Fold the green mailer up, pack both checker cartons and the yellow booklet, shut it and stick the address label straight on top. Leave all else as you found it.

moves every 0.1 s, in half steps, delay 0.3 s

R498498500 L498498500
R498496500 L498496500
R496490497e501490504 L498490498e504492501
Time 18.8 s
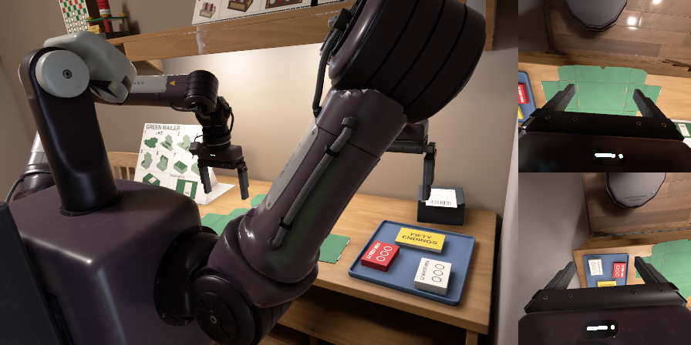C521 R551571396500600500415500553110e528505324 L469593464500600500415500553110e395515448

R496480497e501482504 L498482498e504482503
R498472498e503472505 L496472497e504474503
R498466500e503466507 L496466499e504468503
R496458499e501460506 L498458500e504462501
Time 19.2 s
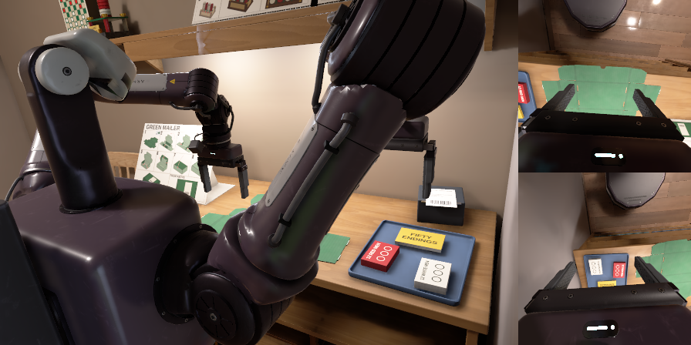C521 R551570396500600500415500553110e528505324 L469592464500600500415500553110e395514448

R496450499e497456507 L498452500e505458497
R498446500e492454509 L498446500e505456495
R498452498e497456507 L496454497e504460499
R498460498e501460506 L496460497e504462501
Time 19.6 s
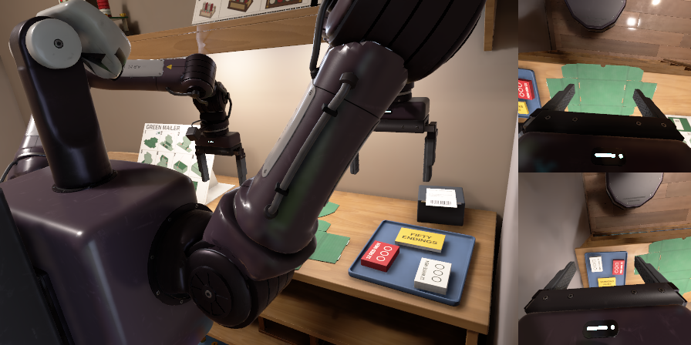C521 R551561396500600500415500553110e528497324 L469583464500600500415500553110e395507448

R498462500e501462506 L498462500e504462501
R498462500e503462505 L498462500e504462501
R496460497e501460504 L498460498e504462503
R496458497e499458506 L498458498e504462501
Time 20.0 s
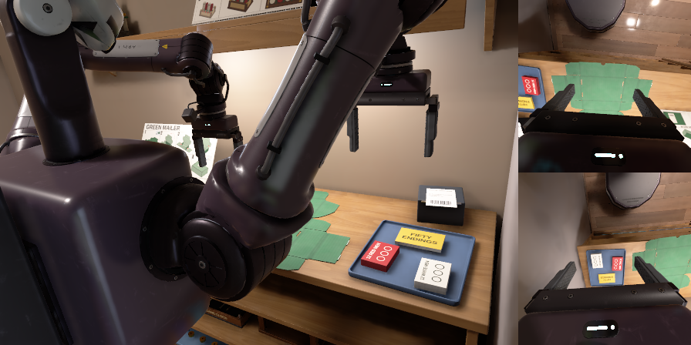C521 R551551396500600500415500553110e527487324 L469573464500600500415500553110e395497447

R496458499e501460506 L496460497e504460501
R496460499e503460507 L496462499e504462501
R498460498e501460506 L498458500e504462501
R498460498e501460506 L498458500e504462501
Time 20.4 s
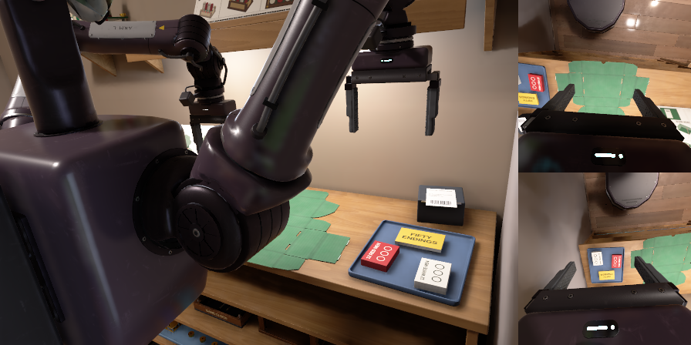C521 R551542396500600500415500553110e527479324 L469564464500600500415500553110e395488447

R498460500e503460505 L498462498e504462503
R496458499e503458507 L496460497e504460503
R496456497e501458506 L496456499e504460501
R496456497e499458506 L498456500e504460499
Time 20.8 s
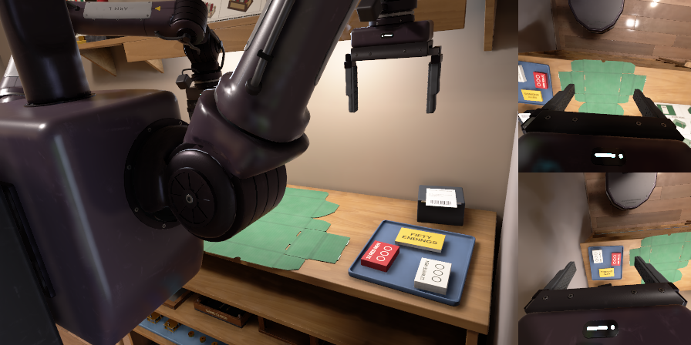C521 R551533396500600500415500553110e527470324 L469556464500600500415500553110e395479447

R498458500e499458506 L498458498e504460501
R498458500e503458507 L496460497e504460501
R496458497e503458507 L496458499e504460501
R496460497e503460507 L498460500e504462501
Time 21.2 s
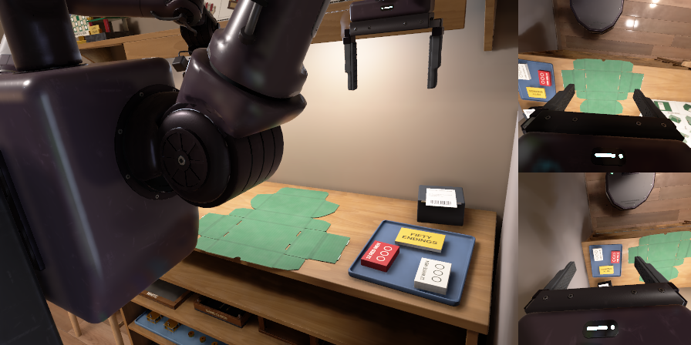C521 R551524396500600500415500553110e527460324 L469546464500600500415500553110e395470447

R496460499e501460506 L498460498e504462501
R498458500e501460506 L496460497e504462501
R498458498e501458506 L496458499e504460501
R496460497e501458506 L498458500e504460501
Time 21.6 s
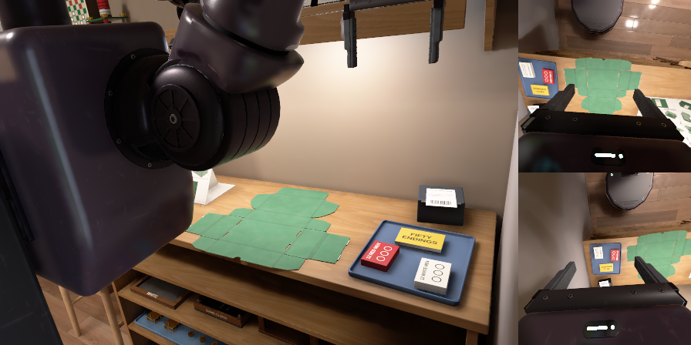C521 R551515396500600500415500553110e527451324 L469537464500600500415500553110e395461447

R496464499e505462505 L498464498e506462503
R496470499e509466504 L496472497e505466507
R498480498e507476505 L496480499e503478505
R498488500e501488506 L498488500e504490501
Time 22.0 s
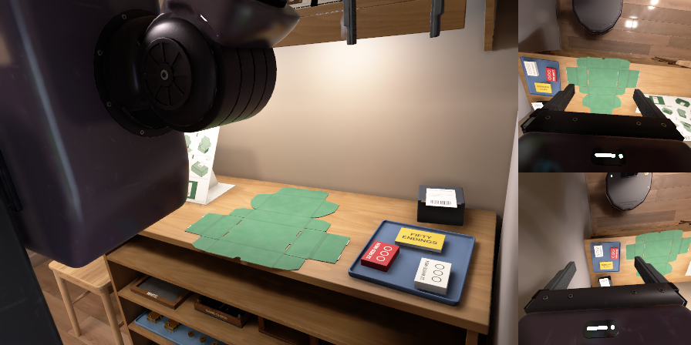C521 R551506396500600500415500553110e527442324 L469528464500600500415500553110e395452447

R496494499
hold
hold
hold
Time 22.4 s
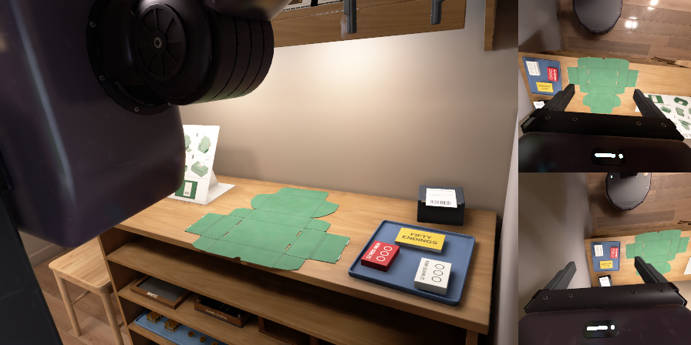C521 R551503397500600500415500553110e528437324 L469525464500600500415500553110e395446448

B502502500
B509508502
B519517503
B528526504
B535532506
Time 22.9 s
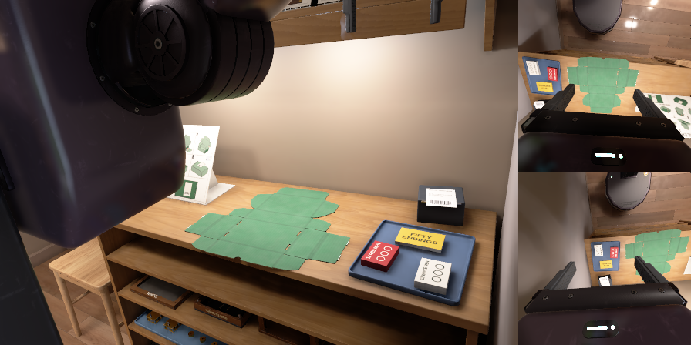C521 R551503397500600500415500553110e528437324 L469525464500600500415500553110e395446448

B540536507
B542538507
B542538507
B539536506
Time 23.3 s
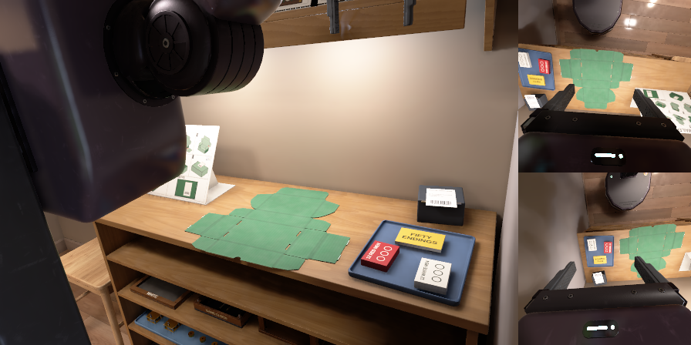C521 R547503417500600500414500552110e525437342 L464525483500600500414500552110e391447463

B534531505
B526524505
B518517504
B509508502
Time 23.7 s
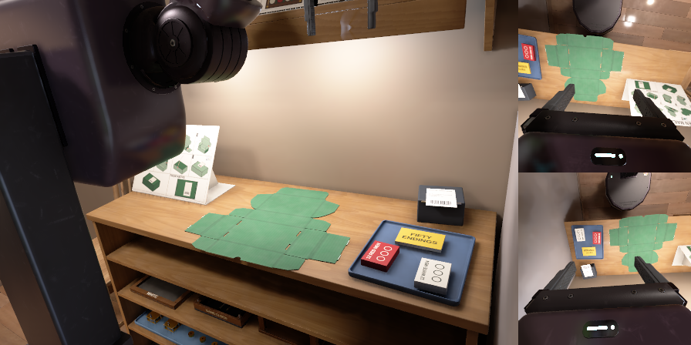C521 R541503444500600500413500550110e521437367 L457525509500600500414500550110e384446487

hold
hold
hold
hold
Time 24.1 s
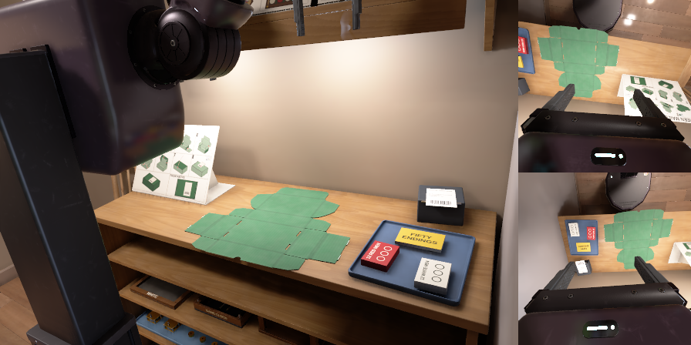C521 R538502455500600500413500549110e518437379 L453525518500600499413500549110e380446498

hold
hold
hold
hold
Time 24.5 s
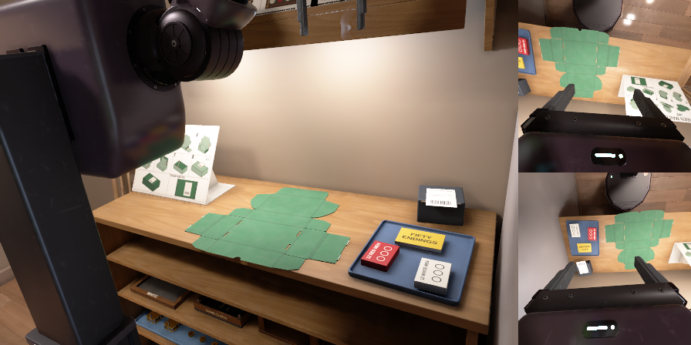C521 R539503452500600500413499549110e519437379 L454525516500600500413500549110e381446497

hold
hold
L500500500
R498500502 L504506503500504498500
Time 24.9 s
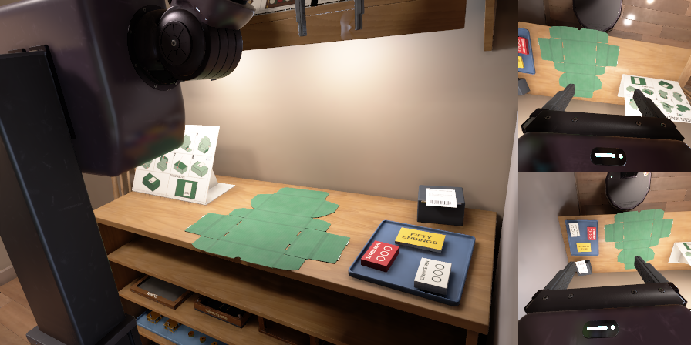C521 R538503453500600500413500549110e519437379 L454525517500600500413500549110e381446497

L509510504501508496500
L518514503501512494500
L528520501502516490500e510522520
L536526501502520488500e511530527
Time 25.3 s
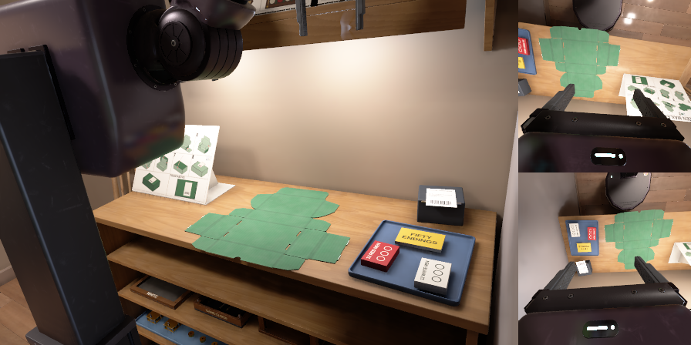C521 R539503453500600500413500549110e519437379 L455526517501600500414500551110e381447498

L544530502503524486500e513532527
L554532504505526483500e515536529
L562534504506528479500e512544533
L569536501507530475500e512550533
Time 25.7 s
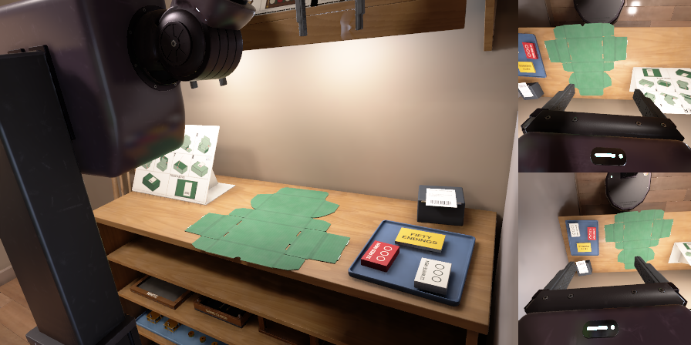C521 R539503453500600500413500549110e519437379 L462531518508600501422506562110e383451501

L575536500508528471500e510556534
L580534499508526467500e510562534
L584530499511524465500e510568532
L585526502513520462500e509574530
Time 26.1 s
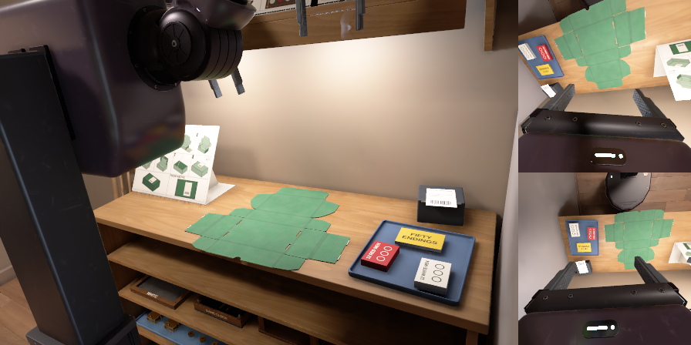C521 R539503453500600500413500549110e519437379 L478539519525597502440514578110e386460508

L584522508514516460500e507580528
L579518515516510460500e501584525
L571514524518502461500e498590520
L559512533518494461500e493592515
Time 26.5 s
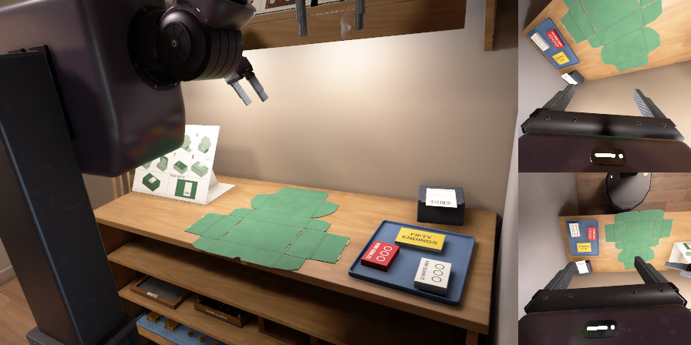C521 R539503453500600500413500549110e519437379 L497546519550587503459521589110e388474515

L546512545517488465500e492592509
L530516559518480469500e489592502
L512524567519472475500e489598496
L498530567515470483500e488596490
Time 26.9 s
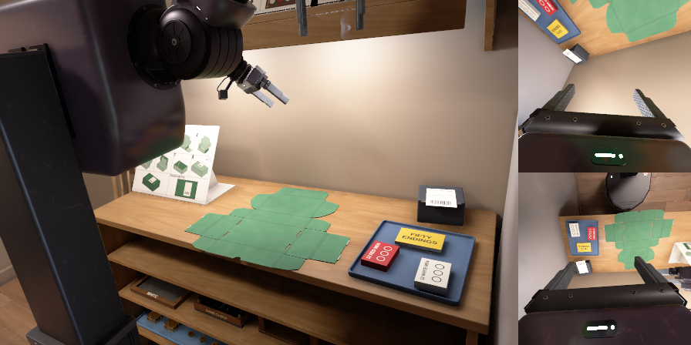C521 R539503453500600500413500549110e519437379 L513550525572568513465520591110e388493519

L487542557510472490500e491590484
L486548542507478495500e496588477
L484554530502482498500e499588471
L476562528500480502500e500582467
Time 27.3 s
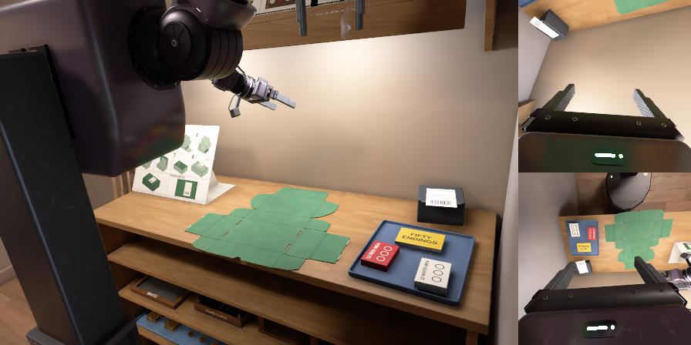C521 R539503453500600500413500549110e519437379 L515556540577554535450516585110e385513519

L467570526497480507500e499578463
L456578526496480511500e498574459
L449584525493480513500e494568456
L441586519493480513500e492560456
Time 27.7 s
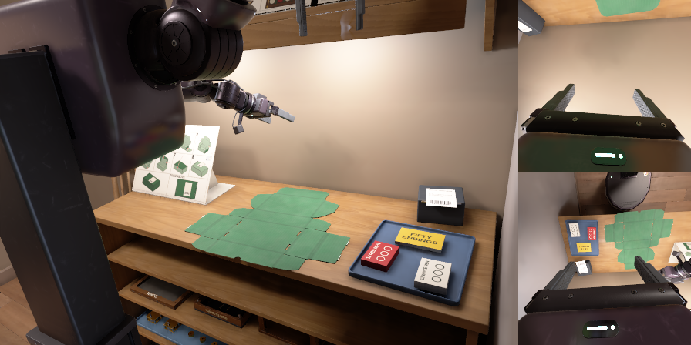C521 R539503453500600500413500549110e519437379 L512567546571553545439515578110e384532513

L436588514491482515500e490554457
L433586510491484517500e492548458
L432584505490484519500e492542458
L433580500491486517500e493536460
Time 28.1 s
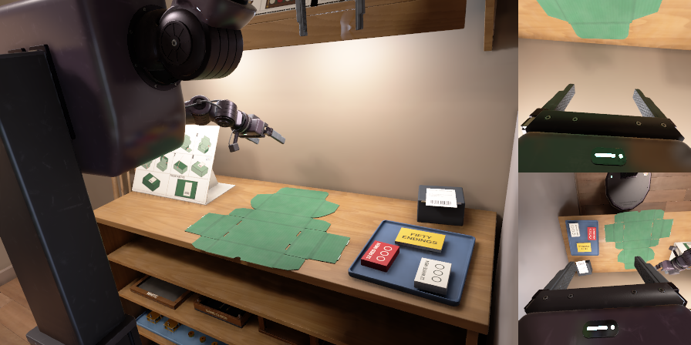C521 R539503453500600500413500549110e519437379 L500589552556564553426511566110e382547503

L438572494491488515500e493530464
L442564493491490515500e493524470
L449556490492492513500e497520475
L455544490492492511500e498516477
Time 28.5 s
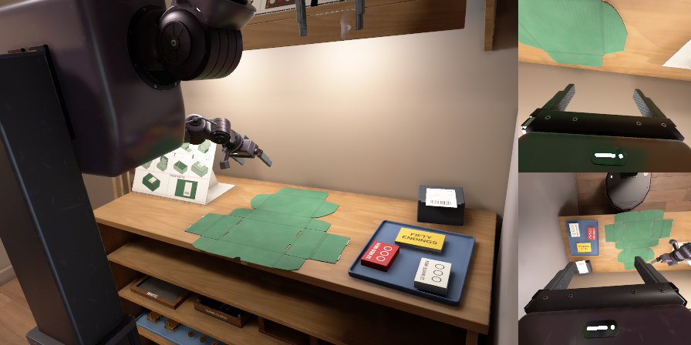C521 R539503453500600500413500549110e519437379 L485607553541574553418505557110e379557494

L465532491494494509500e499512484
L477522494497496506500e502506490
L486510497e503504494
L494502499e504500499
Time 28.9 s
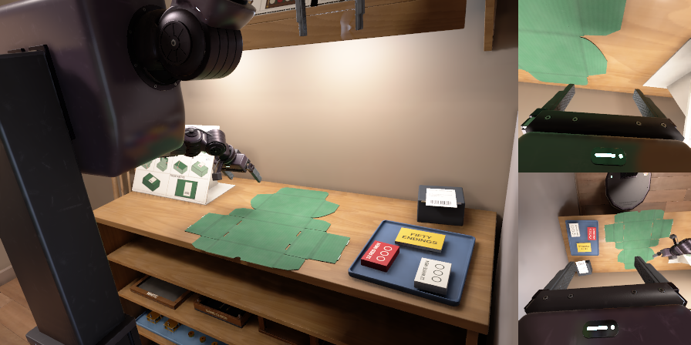C521 R539503453500600500413500549110e519437379 L475619552531581550414501551110e376562487

Le506500503
hold
hold
hold
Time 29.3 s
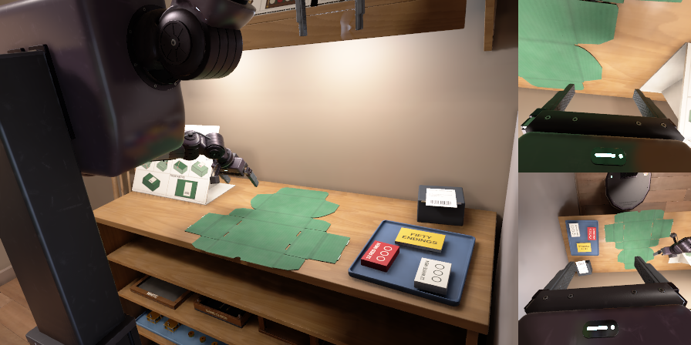C521 R539503453500600500413500549110e519437379 L472621551529582550413500550110e376563486

L498498498
L496496497
hold
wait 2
R498498498
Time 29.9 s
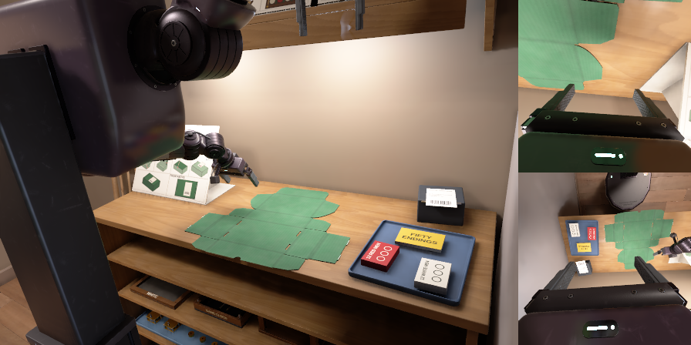C521 R539503453500600500413500549110e519437379 L472621551529582550413500550110e375563486

R505498497502502500500
R513498494504504501500
R522500490508506501500
R531502486510506502500e510510479
R540504481512508502500e511512476
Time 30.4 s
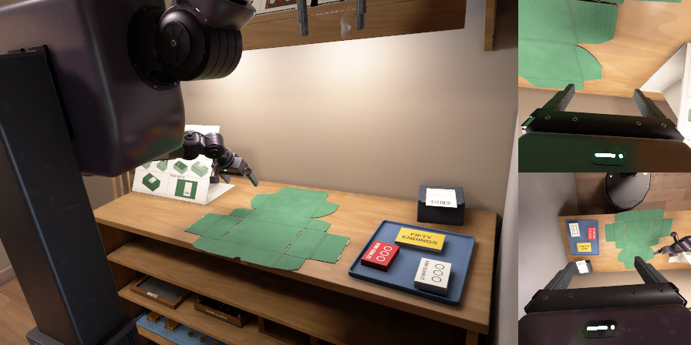C521 R540503453499600501414499550110e519437379 L472621551529582550413500550110e375563486

R546504480514512501500e518520469
R553510477516514503500e523528466
R559518477518514503500e525536462
R562526475520514504500e528542458
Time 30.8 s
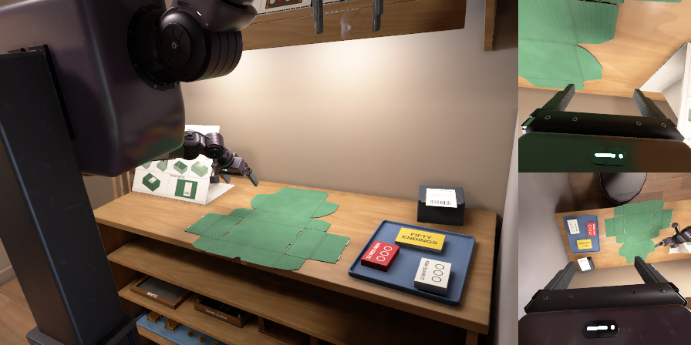C521 R548503450498600509417493555110e522440373 L472621551529582550413500550110e375563486

R562534473519514506500e530550459
R562546475519516508500e532558459
R559558481521516508500e534566462
R551568487521516508500e533572466
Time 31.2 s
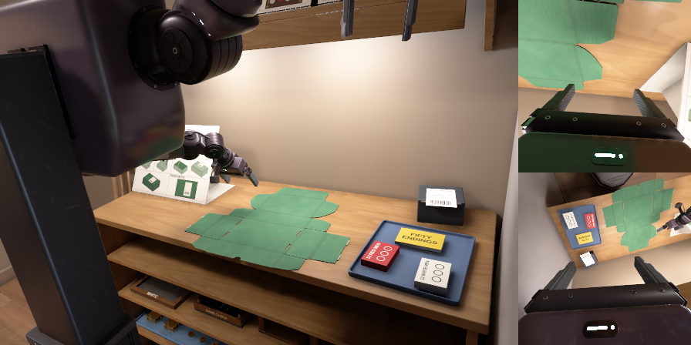C521 R562508445496597523424482562110e527448363 L472621551529582550413500550110e375563486

R543580496521514510500
R533592506518512512500
R521602520518510514500
R505608538516508513500e534594502
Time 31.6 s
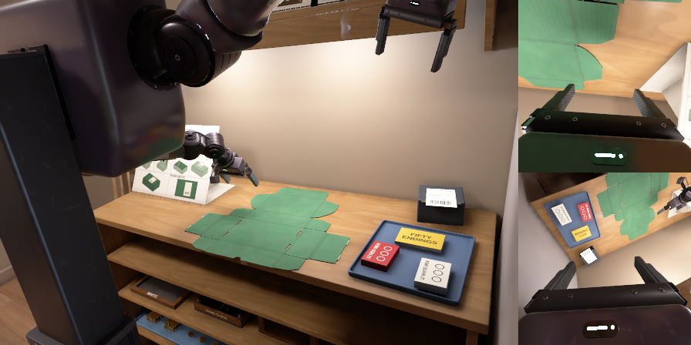C521 R575523441493592539433467567110e534463354 L473621551529582550413500550110e375563486

R490612555514506511500e534602513
R473614570514502511500e531600530
R456614583512500510500e529598542
R444614593509498508500e528598556
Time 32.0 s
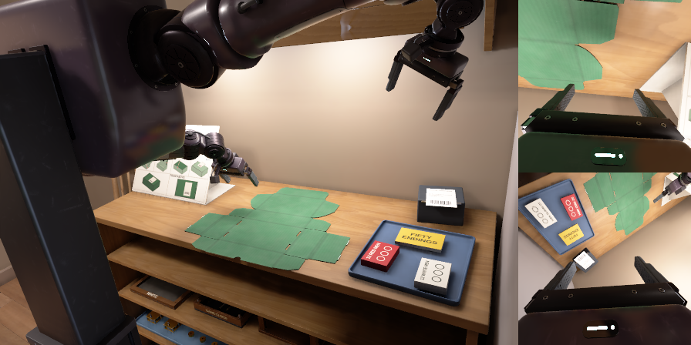C521 R579546448486585551442451565110e541483351 L473621551529582550413500550110e375563486

R432610599506496503500e522588567
R428600600503494496500e518572577
R426600588497494493500e512558578
R431594576494496489500e508544577
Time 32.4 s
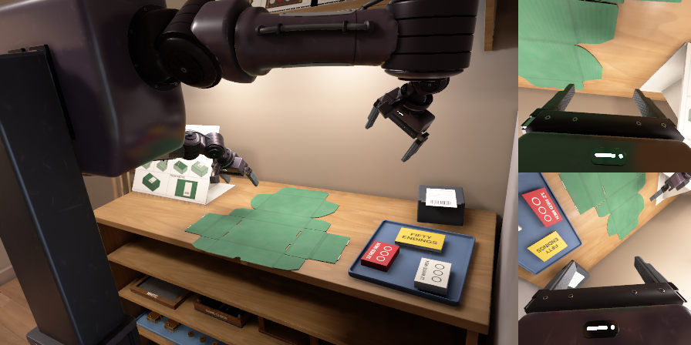C521 R570573468479579558446442561110e548505360 L472621551529582550413500550110e375563486

R439588566493496482500e504534574
R445580557494496480500e501528571
R452572548494494478500e498520573
R458564541494494477500e497514573
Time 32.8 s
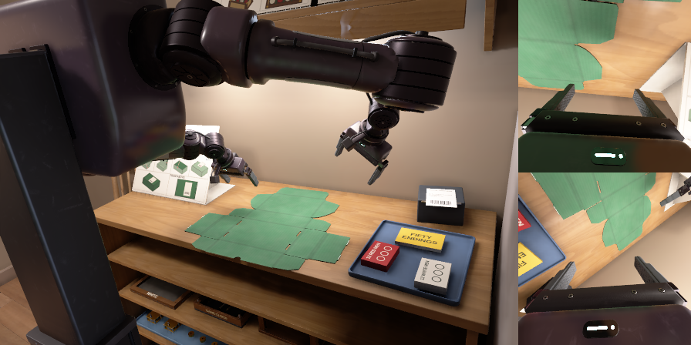C521 R555595487482582554440447560110e551518376 L472621551529582550413500550110e375563486

R462554538495494475500e495508570
R469544533495494473500e493504568
R476536530497494471500e490502563
R483528525497494473500e489498559
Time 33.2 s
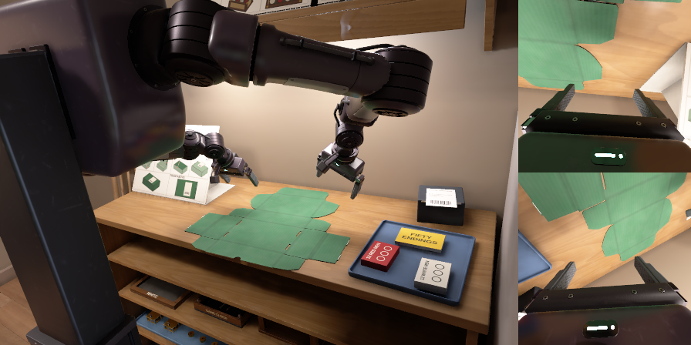C521 R545611498493587550429461559110e551522392 L472621551529582550413500550110e375563486

R488522522499494473500e489492557
R494516521501494474500e488492551
R499510518501494476500e487494546
R501504514500494480500e488492541
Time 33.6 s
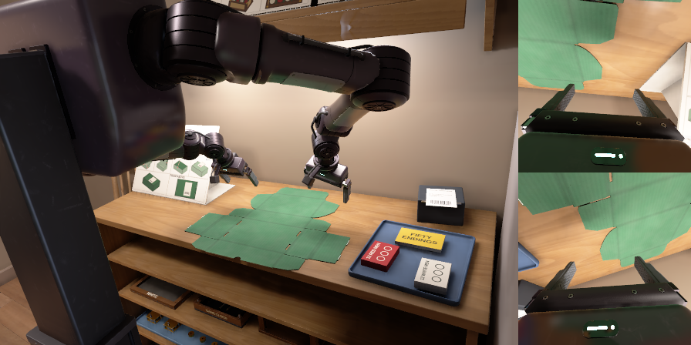C521 R541619505509588547420478556110e549522405 L472621551529582550413500550110e375563486

R502500513501496482500e489492535
R502498511501496484500e491494529
R502498509502496488500e491496525
R503498507501498492500e492498521
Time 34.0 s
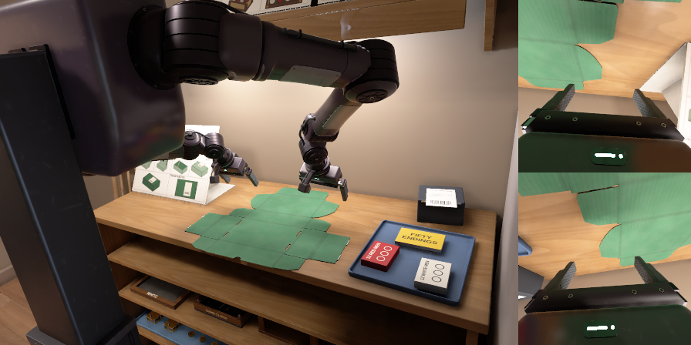C521 R541621509522585548415493552110e547520414 L472621551529582550413500550110e375563486

R502498502501500494500
hold
hold
hold
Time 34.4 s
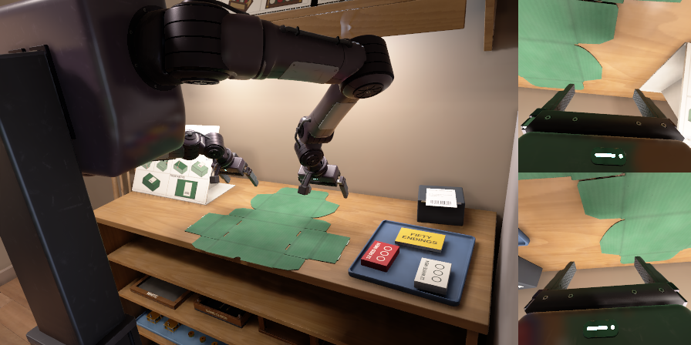C521 R542621511528582549414499550110e546518419 L472621551529582550413500550110e375563486

hold
R496496497
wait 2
R498498500
hold
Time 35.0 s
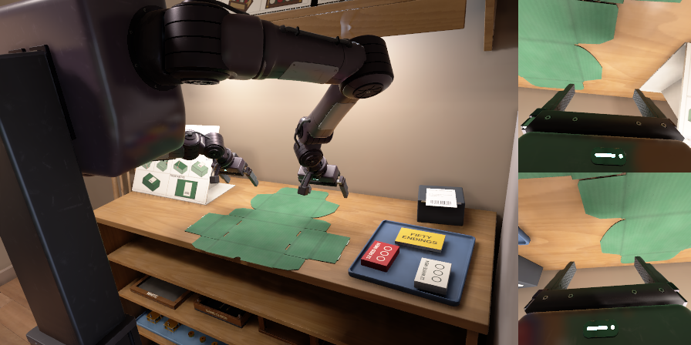C521 R541621511529582550414500550110e546518419 L472621551529582550413500550110e375563486

R498498498500500500460 L498498500500500500460
R506506501500500500460 L499506504500500500460
R515514505500500500460 L502514513500500500460
R521522508 L505522519
R524526511500498500460 L506526522500500500460
R526526511500498500460 L506528523500500500460
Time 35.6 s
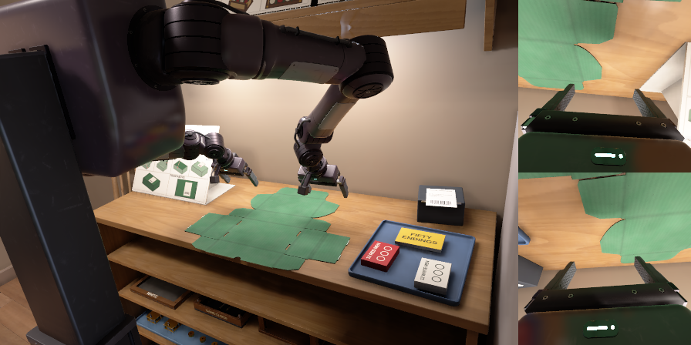C521 R542622511529582550414500550110e545519419 L472622552529582550413500550110e376563486

R527526509500500498460 L504526523500500500460
R524524511500500498460 L503524519500500500460
R521522508500500500460 L503520519500500500460
R513524505500500500460e482516521 L504528511500500500467
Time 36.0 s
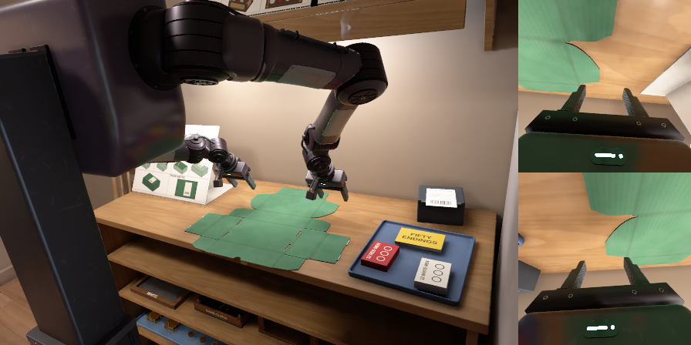C521 R547627514528582550413500550070e543522421 L474627556529582550413500550069e380562488

R504532503500500500460e478520522 L502540502
R496532501500500500469 L501538496
R494530497 L503526494
R492518500 L510512492
